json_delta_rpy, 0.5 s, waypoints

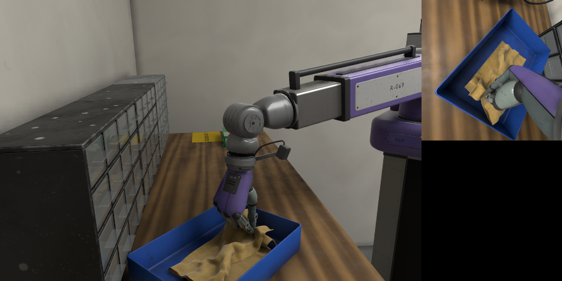R 578 -212 49, -50 0 -87, 87 0 -50, 0, tips 17 46 121, 21 60 122, 4 50 124, -12 50 120, -27 52 107. Camera 1093 163 423, -70 -66 -28, -68 73 -3

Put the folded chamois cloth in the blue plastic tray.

{"arm": {"position": {"x": 5.3, "y": 0.2, "z": -19.3}, "thumb": {"thumb_x": -0.9, "thumb_y": 13.0, "thumb_z": -6.5}, "index": {"index_x": -0.4, "index_y": -5.6, "index_z": -1.1}, "middle": {"middle_x": 0.4, "middle_y": -7.3, "middle_z": -3.5}, "ring": {"ring_x": 0.0, "ring_y": 0.5, "ring_z": 0.0}, "little": {"little_x": 0.1, "little_y": -0.1, "little_z": 0.2}}}
